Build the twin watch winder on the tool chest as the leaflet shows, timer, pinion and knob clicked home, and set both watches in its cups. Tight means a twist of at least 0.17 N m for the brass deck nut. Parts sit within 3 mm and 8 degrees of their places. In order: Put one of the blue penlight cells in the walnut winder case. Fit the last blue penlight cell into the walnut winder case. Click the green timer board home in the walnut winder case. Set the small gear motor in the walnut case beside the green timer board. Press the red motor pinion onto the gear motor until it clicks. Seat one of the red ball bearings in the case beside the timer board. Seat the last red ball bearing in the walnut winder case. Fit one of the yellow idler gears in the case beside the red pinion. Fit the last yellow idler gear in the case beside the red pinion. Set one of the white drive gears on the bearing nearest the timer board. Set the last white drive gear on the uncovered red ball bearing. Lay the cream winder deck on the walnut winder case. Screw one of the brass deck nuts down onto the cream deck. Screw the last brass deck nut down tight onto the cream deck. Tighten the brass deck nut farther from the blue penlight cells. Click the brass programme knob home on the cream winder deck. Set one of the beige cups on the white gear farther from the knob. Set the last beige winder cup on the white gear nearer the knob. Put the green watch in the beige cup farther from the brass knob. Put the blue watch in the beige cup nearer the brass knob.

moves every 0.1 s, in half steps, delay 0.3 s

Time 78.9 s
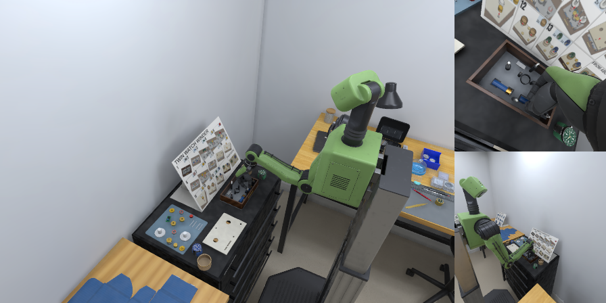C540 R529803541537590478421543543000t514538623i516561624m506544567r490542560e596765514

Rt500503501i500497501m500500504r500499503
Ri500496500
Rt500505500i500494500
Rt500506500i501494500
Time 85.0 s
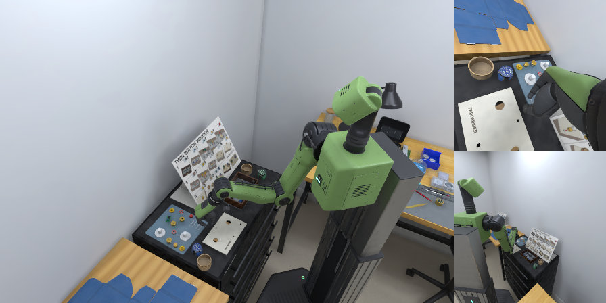C540 R479791475517598506403518487007t515531624i515562626m506544574r490541566e562764495

R401508537499514513500
R401510539499516513500
R403510538497516514500
R410510538495516515500
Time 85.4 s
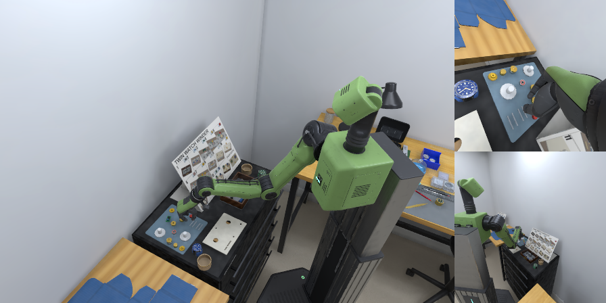C540 R455794483511599506401511499007t515531624i515562626m506544574r490541566e544756499

R430516530494512513500
R455522521495508510500
R479518512
R494506507500502504500
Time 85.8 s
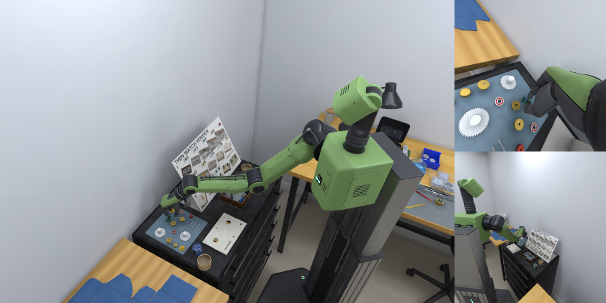C540 R438796490504600502400503508007t515531624i515562626m506544574r490541566e534749499

R501500502
hold
hold
hold
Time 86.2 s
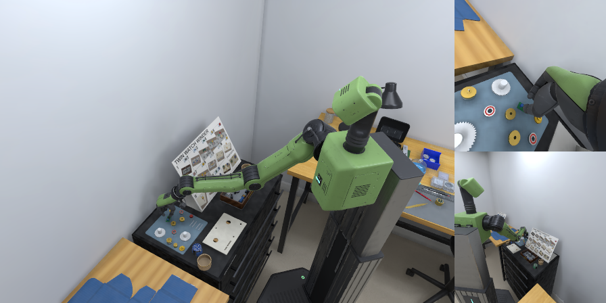C540 R433799492500600500401500511007t515531624i515562626m506544574r490541566e530745500

hold
R499500498
hold
R499500498500500500500
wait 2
R500516500
R503532501
R503536501
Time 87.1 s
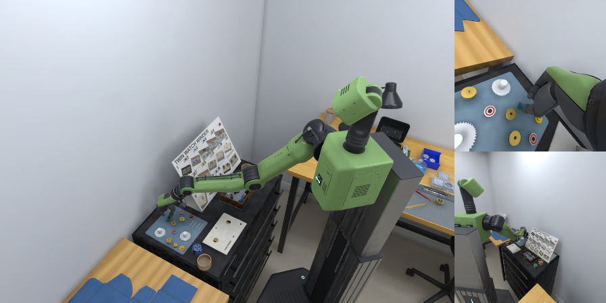C540 R433799492500600500401500511007t515531624i515562626m506544574r490541566e530745500

R500530500500500500500
R499516498
R500504500500500500500
hold
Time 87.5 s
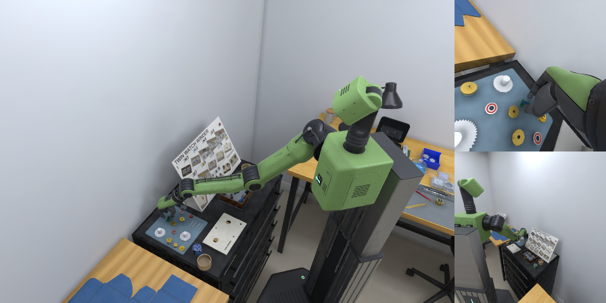C540 R433804492500600500401500511007t515531624i515562626m506544574r490541566e530745499

hold
R500500500
Rt500504500i500495500
Ri501494500
Rt500504500i501494500
Rt500504500i501493499
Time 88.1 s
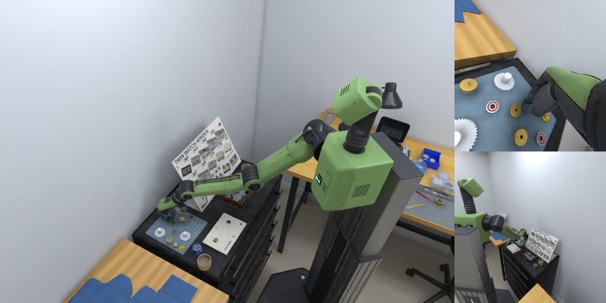C540 R433806492500600500401500511007t515531624i515562626m506544574r490541566e530745499

Rt500504500i501494499
Rt500501500i500497500
Rt501505498i501494498m500500499r500500499
Rt501508497i501491496m500500497r500500497
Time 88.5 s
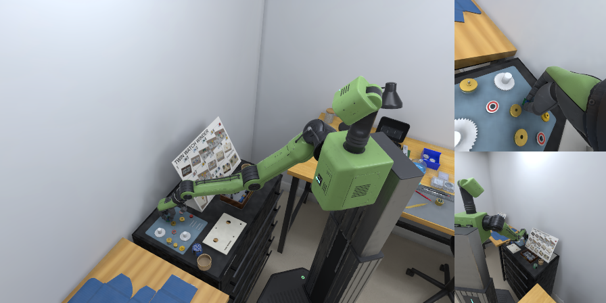C540 R433806492500600500401500511000t515535624i516556626m506544574r490541566e530745499

hold
Rt501510497i502491497m500500497r500500497
Rm500500497r500500497
Rm500500497
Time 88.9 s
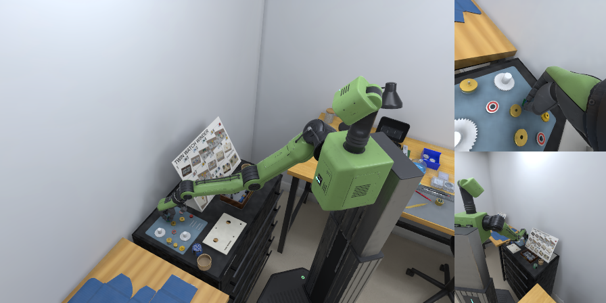C540 R433806492500600500401500511000t515535624i516554626m506544573r490541565e530745499

Rm500500497r500500497
R500496500
R501482497m500500497r500500497
R507466497
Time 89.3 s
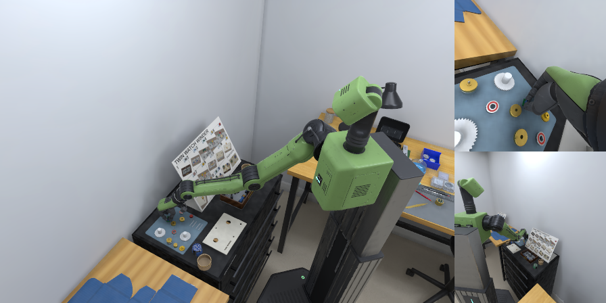C540 R433806492500600500401500511000t515536624i517554626m506544569r490541561e530745499

R535460496500502496500m500500497r500501497
R567466496500504489500
R590482496500504489500
R599498495499502492500t502509498m500501498r499501499
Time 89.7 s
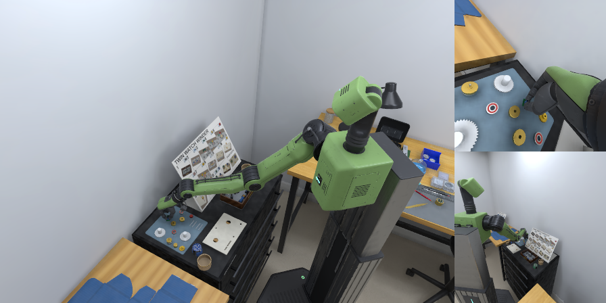C540 R434803491500600500401500511000t515536624i517554626m506544566r490541558e531746499

R604508498500502494500
R603510500499504496500
R602510509497506499500
R599510521498508501500
